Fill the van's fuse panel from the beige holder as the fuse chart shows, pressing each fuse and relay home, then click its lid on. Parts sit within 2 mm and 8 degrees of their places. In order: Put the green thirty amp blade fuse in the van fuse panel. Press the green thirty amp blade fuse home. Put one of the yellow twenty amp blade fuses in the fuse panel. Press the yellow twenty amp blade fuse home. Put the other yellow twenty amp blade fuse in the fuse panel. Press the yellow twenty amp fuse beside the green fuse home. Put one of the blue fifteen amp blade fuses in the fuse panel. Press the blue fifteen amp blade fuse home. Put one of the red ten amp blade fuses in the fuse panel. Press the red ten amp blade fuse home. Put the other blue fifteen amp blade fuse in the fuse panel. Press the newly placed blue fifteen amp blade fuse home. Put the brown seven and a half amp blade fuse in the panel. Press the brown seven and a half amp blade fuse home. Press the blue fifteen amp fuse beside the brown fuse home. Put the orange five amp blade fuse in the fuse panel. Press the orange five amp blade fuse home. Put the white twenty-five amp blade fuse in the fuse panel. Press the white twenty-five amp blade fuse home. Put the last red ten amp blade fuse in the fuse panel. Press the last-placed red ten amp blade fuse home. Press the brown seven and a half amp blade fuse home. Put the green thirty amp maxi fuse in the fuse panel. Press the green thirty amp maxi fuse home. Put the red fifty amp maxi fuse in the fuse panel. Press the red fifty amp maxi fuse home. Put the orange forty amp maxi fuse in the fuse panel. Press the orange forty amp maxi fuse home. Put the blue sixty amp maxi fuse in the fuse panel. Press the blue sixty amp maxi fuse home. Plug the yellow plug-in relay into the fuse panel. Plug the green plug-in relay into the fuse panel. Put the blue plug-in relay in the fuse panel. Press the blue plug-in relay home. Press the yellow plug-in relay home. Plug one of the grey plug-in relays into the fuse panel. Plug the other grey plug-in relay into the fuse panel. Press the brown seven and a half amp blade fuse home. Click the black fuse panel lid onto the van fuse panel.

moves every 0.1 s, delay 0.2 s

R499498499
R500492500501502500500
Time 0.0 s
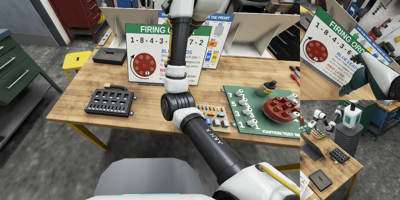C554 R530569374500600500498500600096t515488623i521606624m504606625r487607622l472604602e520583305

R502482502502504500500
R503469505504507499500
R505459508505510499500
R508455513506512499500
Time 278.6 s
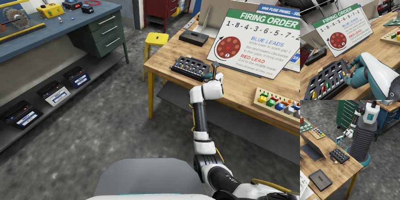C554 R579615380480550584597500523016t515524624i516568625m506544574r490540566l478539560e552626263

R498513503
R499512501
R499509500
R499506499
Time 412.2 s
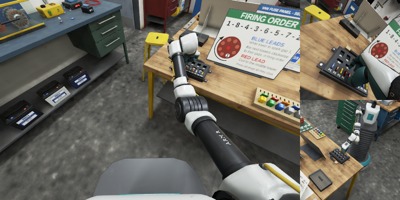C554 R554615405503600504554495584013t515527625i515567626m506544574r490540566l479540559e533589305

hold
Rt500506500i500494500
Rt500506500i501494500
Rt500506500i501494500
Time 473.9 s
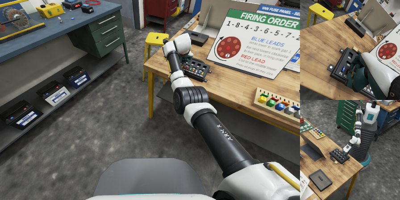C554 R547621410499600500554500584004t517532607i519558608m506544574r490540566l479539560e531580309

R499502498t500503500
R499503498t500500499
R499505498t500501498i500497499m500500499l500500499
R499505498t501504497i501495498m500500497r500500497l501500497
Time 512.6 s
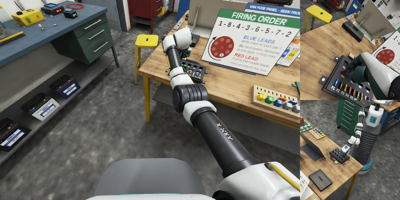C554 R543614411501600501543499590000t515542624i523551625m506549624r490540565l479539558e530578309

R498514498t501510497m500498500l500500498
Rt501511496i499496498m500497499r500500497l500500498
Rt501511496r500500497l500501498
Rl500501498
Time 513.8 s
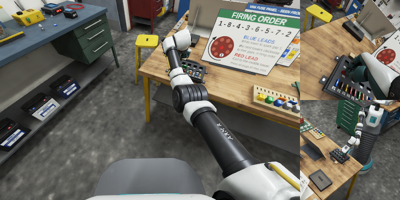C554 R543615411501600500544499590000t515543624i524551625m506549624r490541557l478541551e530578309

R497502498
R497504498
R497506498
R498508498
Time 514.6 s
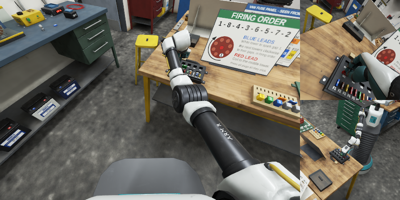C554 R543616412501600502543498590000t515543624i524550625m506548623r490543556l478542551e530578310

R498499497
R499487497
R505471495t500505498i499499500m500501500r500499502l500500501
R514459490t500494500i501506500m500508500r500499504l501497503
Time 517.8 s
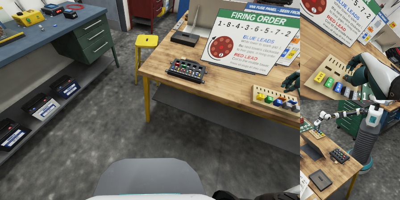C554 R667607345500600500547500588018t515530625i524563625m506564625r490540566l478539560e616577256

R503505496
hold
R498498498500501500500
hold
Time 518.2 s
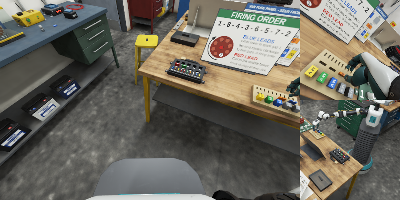C554 R672610343500600500547500589018t515530625i524563625m506564625r490540566l478539560e616577255

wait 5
R498498499
hold
hold
R498498498
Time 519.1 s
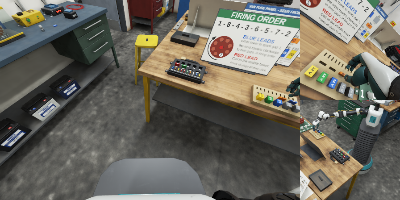C554 R671610343500600500547500588018t515530625i524563625m506564625r490540566l478539560e616577255

hold
R498503498
R499512498
R499519498
R499520499
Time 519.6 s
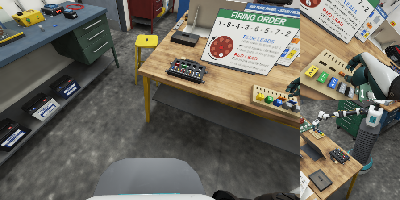C554 R671611343500600500547500588018t515530625i524563625m506564625r490540566l478539560e616578255

R498517499
R498512499
R498506498
R499502498
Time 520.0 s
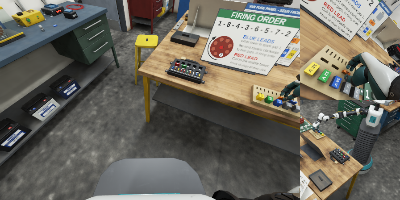C554 R671620343500600500547500588018t515530625i524563625m506564625r490540566l478539560e614581255

hold
hold
Rt500506500i500496500m500495500
hold
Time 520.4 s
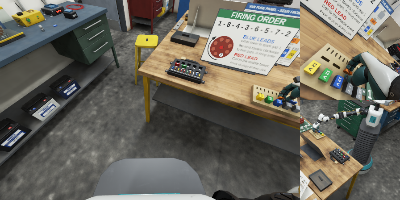C554 R671622343500600500547500588018t515530625i524563625m506564625r490540566l478539560e614582255

Rt500506500i500496500m500495500
Rt499506500i500495500m500495500
Rt499505500m500495500
R498498499t500501499m500500499
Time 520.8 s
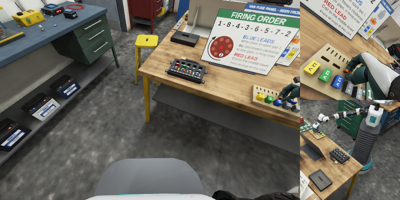C554 R671622343500600500547500588008t516536625i524560625m506559626r490540566l478539560e614582255

Rt501507497i499499499m500497498r500500499
Rt501512495i499497498m500495497r500500497l501500498
Rt501515495i499495498m500493497
Ri499494498r500500497l501500497
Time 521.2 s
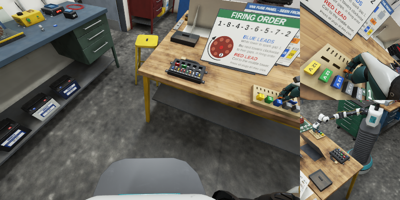C554 R671622343500600500547500588006t515537625i524558626m506558625r490540566l478539560e614582255

Rr500500497
Rt501512496r500500497l501500497
Rr500500497
hold
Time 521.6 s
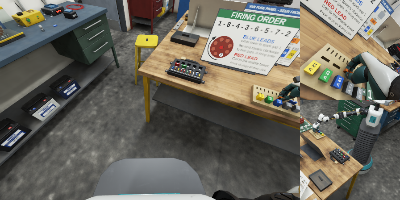C554 R671622343500600500547500588004t515539624i524558625m507558625r490540562l479539556e614582255

Rr500501497l500500498
hold
R498495498
R498492498i499493498r499501498l500501499
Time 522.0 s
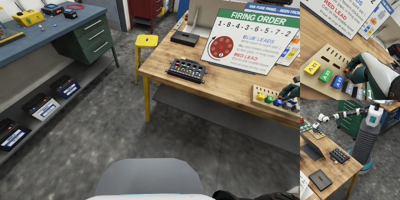C554 R671622343500600500547500588004t515539624i524558625m507558625r491540558l479539553e614582255

R499490498
R499489499
R499488499r500502499l500501499
R498486499
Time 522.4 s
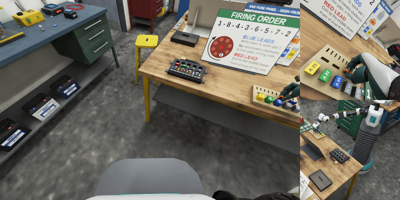C554 R671619343500600500547500588004t515538624i524558625m507558625r490541557l479540552e615581255

R498481498
R497477499
R489476503
R479477508
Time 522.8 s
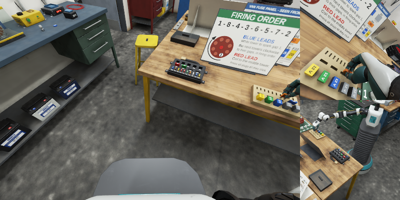C554 R671613343500600500547500588004t515538624i524558625m507558625r490543556l478541551e616578255

R466482516
R457489521
R450495525
R449495525
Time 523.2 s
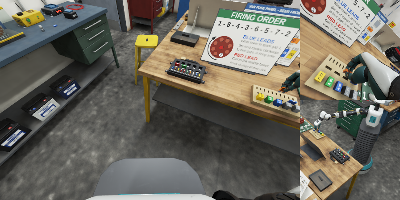C554 R662606348500600500547500588004t515538624i524558625m507558625r490543556l478541551e615579256

R448496526500499500500
R449496526
R450497526500499500500
R450497526500499500500
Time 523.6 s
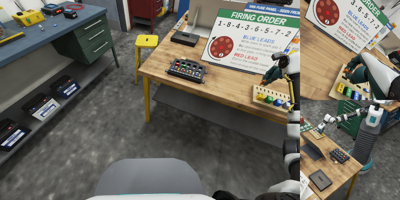C554 R640605359500600500547500588004t515538624i524558625m507558625r490543556l478541551e604590268

R450497526
R450497526500499500500
R449497526
R450497526500498500500
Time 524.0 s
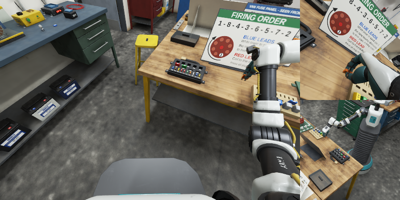C554 R623605369500600500546500589004t515538624i524558625m507558625r490543556l478541551e593596279

R450497526
R451498526
R450498526
R451498526t502512496m499492497l500501499
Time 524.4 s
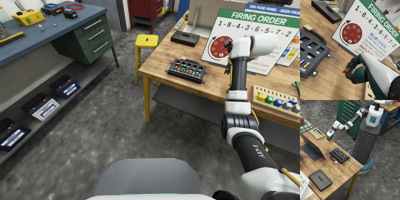C554 R600604381500600500544500590004t515538624i524558625m507558625r490543556l478541551e570598294

R454499524501499500500
R459500521
R466502517
R472502514
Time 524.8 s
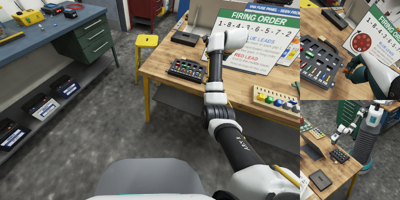C554 R584605390500600500544500590004t516538624i524558625m506557626r490543556l478542551e558596300

R480504510
R487504506
R493503502
R497500500
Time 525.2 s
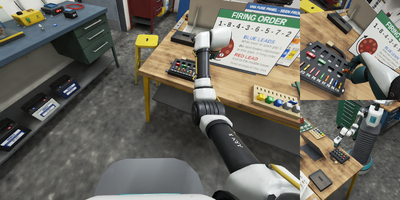C554 R574607396500600500543500590004t516538624i524558625m506557626r490543556l478542550e548593303

hold
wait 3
R500498499
hold
hold
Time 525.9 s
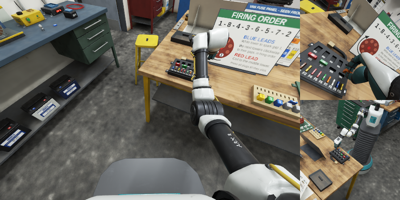C554 R573607396500600500544500590004t516538624i524558625m506557626r490543556l478542550e548593303

hold
R500504498500498500500
R500511498501497501500
R500516498
R500515499500499501500
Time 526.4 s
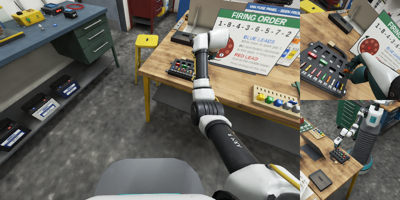C554 R574610396499600501542500591004t516538624i524558625m506557626r490543556l478542550e549594302

R499513499
R499511499
R499508498
R499505499
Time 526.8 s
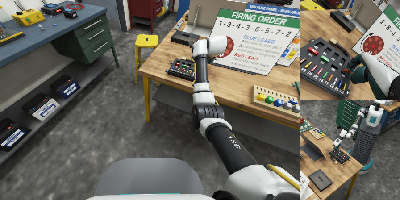C554 R574615396498600501541500591004t516538624i524558625m506557626r490543556l478542550e549596301

hold
R499503499500500500500
hold
hold
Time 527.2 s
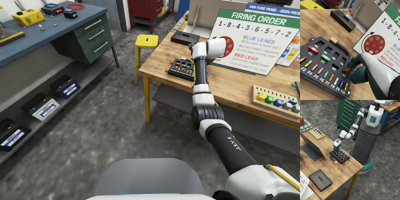C554 R574617396499600501541499591004t516538624i524557625m506557625r490543556l478542550e549597300

hold
R498504498t502519493i498490496m499491495l501500501
R498506498t502524490i497488495m499488494
R498506499
R499505498t503524490i498488495
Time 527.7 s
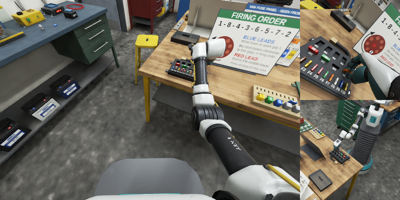C554 R574618396499600502541499591003t516538624i524557625m506556625r490543556l478542551e549598300

R499505498i498488495
hold
hold
R498503498
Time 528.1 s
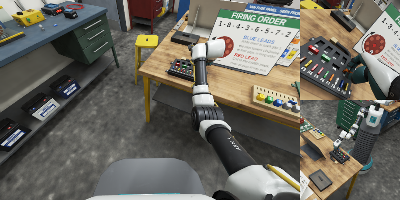C554 R574618397499600502541499591003t515538624i523557625m506556625r490543556l478542551e549598300

R498500498
R499499499
R499498499t502519493i499491497m499491496
Rt501506498i500497499m500497499
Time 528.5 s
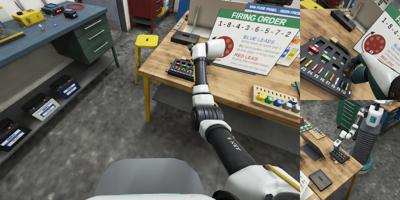C554 R574618396499600501541499591003t515538624i523557625m506556625r490543556l478542551e549598300

Rt500499500i500501500m500501500
R498498498t500497500i499503500m500503500
Rt500497500i499503500m500503500
hold
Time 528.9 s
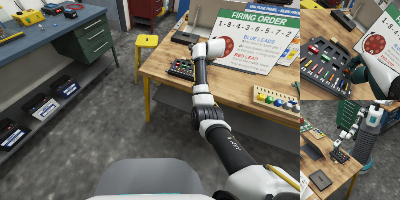C554 R574617396499600501541500591007t515536625i524559625m506558625r490543556l478542551e549597300

hold
Rt500498500i500499500r500498503l500498502
Ri501500500r500497504l500499502
Rr500498506l501498505
Rl501499504
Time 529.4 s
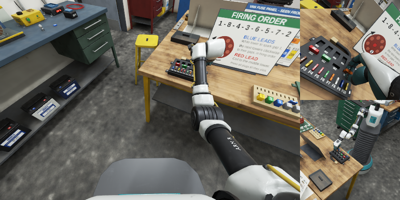C554 R574618396498600501541500591012t515533625i523560625m506560625r490542558l478541552e549598300

Rm500501500r500501503l500499504
Rr500500502l500499502
Rr500500502l500500502
R500494499r500500502l500500502
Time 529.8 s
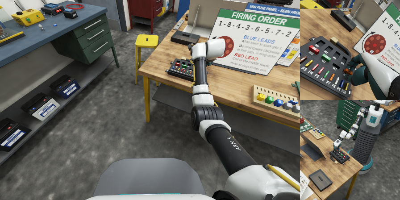C554 R573618396498600501541500591013t515533625i524560625m506561625r490541563l479539557e549598300

R500487499r500500502
R499484499500501499500
R498487500499503498500
R497493500
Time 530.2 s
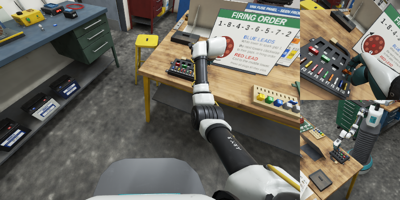C554 R574615396498600501541500591013t515533625i524560625m506561625r490541566l478539559e549597300

R498496500499502499500
hold
hold
Rt500505500i500496500m500495500
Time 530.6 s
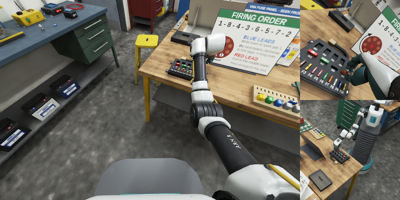C554 R573613396500600500544500590013t515533625i524560625m506561625r490540566l478539559e548595302

hold
Rt500505500i500495500m500495500
Rt500505500i500495500m500494500
Rt500505500i500495500m500495500
Rt500505500i500495500m500495500
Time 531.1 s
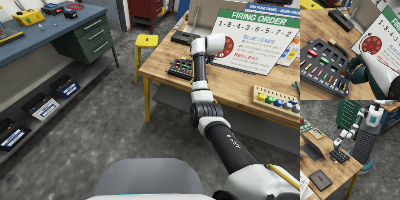C554 R573613396500600500544500590004t515537625i524557625m506556626r490540566l478539559e548595302

R499500498t500505498i499497499m500497498
R499504498t500509496i498495498m500495497r500500497l501500498
R499507499t500508497m500496498
R499508499t500504499i500498500m500498500r500500497l501500497
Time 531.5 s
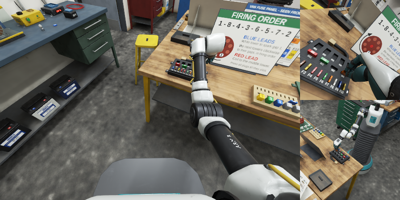C554 R573613396500600500544500590000t515542625i524552626m506551626r490540566l478539559e548595302

R499511498r500500497
R499514498i500499500l500500498
R499515498m500499500r500501498l500501498
hold
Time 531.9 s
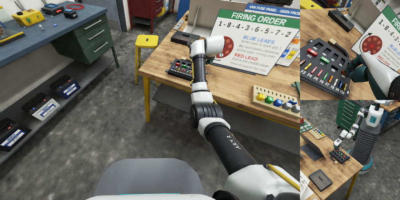C554 R574614397501600501544499590000t515541624i523550625m506549625r490540562l479539556e548596302

R499511498t501508498i500499500m500499500
Rt501512496i499497499m500497499
Rr499501498l500501498
Rt501511496i499498499m500498499
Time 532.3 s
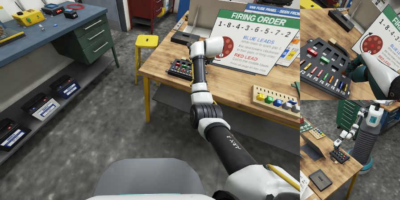C554 R574615397501600502544498590000t515541625i523548625m506548624r490542559l479541554e548596302

R499513497r500501498
R499514497l500500499
Rt501512496r500501499
Ri499497499m500497499r500501499l500500499
hold
Rr500500499
Rt501511496i500498499m499498499
R499508497
R499497497
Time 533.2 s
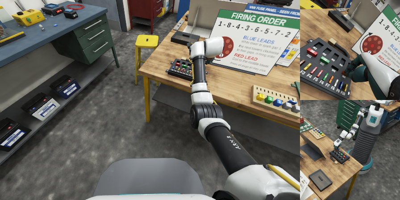C554 R574615398501600502544498590000t515541625i523548625m506548624r490543557l478541552e548596302

R501482496t501509497i499499499m500499499r500499501l500500501
R506465493t500500499i500505500m501505500r499500503l501498502
R518458486t500491500i501511501m501512501r500499505l501498505
R532470477t500487501i501512501m500513501r500498507l500499504
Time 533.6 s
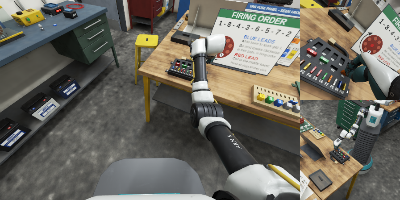C554 R575610395500600500544500590000t515543624i524551625m506551624r490542558l478541553e549594302

R545484472t500489501i500509500r500498506l500500503
R549493471l500500502
R549496471
R549498470500501500500r500500501l500500502
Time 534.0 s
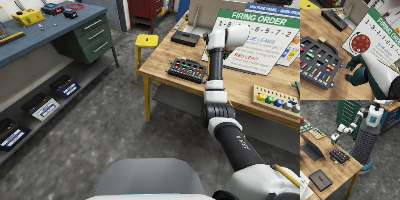C554 R591602386500600500544500590017t515531625i524563625m506563625r490540565l478539557e562595299

R548498470
R549499470
R549499471500501500500l501500501
R549501471
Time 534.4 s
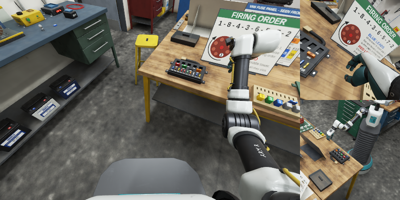C554 R608602376500600500545500590018t515530625i524563625m506564625r490540566l478539559e575597292

R549501471500501500500
R549501471
R549501471500501500500
R550501471
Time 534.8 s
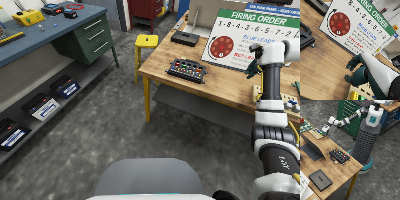C554 R631603364500600500546500589018t515530625i524563625m506564625r490540566l479539560e598593275

R549501472500501500500
R549501472
R549502472
R549502472501501499500
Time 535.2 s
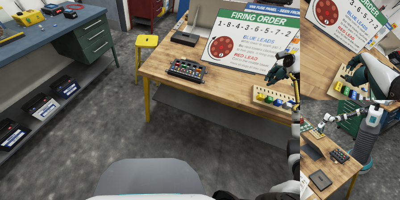C554 R651604353500600499547501588018t515530625i524563625m506564625r490540566l479539560e611584261

R547502473
R545503475
R538504479
R531505483
